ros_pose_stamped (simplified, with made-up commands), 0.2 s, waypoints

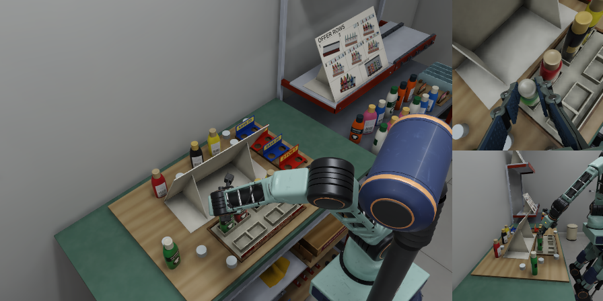R 472 175 156, 46 -35 -82, -60 -80 0, 29. Base. Camera -199 662 1239, 57 -43 -70, -65 -76 -6
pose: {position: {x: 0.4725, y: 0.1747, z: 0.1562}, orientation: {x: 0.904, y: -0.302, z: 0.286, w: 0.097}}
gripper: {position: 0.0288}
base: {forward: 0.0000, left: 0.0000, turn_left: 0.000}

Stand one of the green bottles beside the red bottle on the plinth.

pose: {position: {x: 0.4725, y: 0.1747, z: 0.1552}, orientation: {x: 0.904, y: -0.302, z: 0.286, w: 0.097}}
gripper: {position: 0.0013}
base: {forward: -0.0001, left: -0.0001, turn_left: 0.000}
